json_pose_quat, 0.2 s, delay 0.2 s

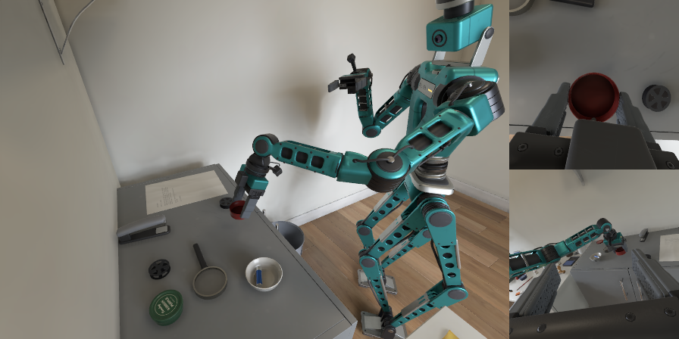R 358 -33 1158, 36 93 -7, 92 -37 -16, 94. L 620 426 880, 33 21 -92, 66 -75 6, 63. Camera 395 964 1327, 28 -83 -48, -95 -30 -3
{"right": {"position": [0.358, -0.033, 1.158], "rotation": [0.430, -0.635, -0.363, -0.529], "gripper": 0.094}, "left": {"position": [0.620, 0.426, 0.880], "rotation": [0.042, -0.915, -0.350, -0.196], "gripper": 0.063}}

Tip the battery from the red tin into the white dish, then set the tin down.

{"left": {"position": [0.622, 0.422, 0.835], "rotation": [0.070, -0.919, -0.329, -0.206], "gripper": 0.055}}
